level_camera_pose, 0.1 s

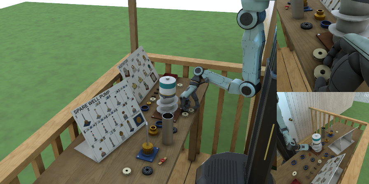R 298 987 1447, 16 88 -45, -94 0 -34, 19, tips 22 29 129, 23 82 130, 8 53 88, -13 49 79. Base. Camera 994, -2 50 87, 100 4 0
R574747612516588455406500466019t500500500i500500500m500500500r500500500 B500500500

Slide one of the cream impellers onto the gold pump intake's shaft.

R574746612516588455406500466004t500507498i501493498m500499496r500500496
